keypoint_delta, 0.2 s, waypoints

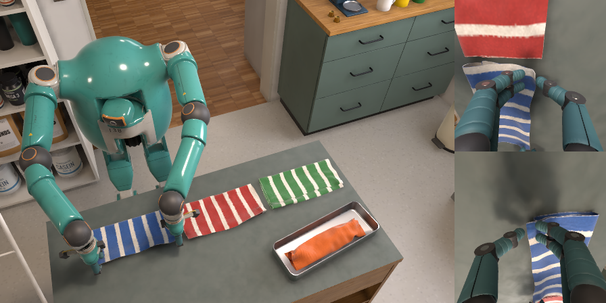R -425 1208 583, -4 99 13, -32 -14 94, 17, tips 0 -18 145, 12 16 146, -12 16 147. L -178 1204 674, -4 99 11, 32 12 -94, 17, tips 0 18 145, 12 -16 147, -12 -16 147. Base. Camera 2101, -1 76 66, 100 1 0

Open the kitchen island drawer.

R500499499501498497504501489t500499500i500500500m500500499 L499499498502500499505503491t500500500i500500500m500500499 B500500500
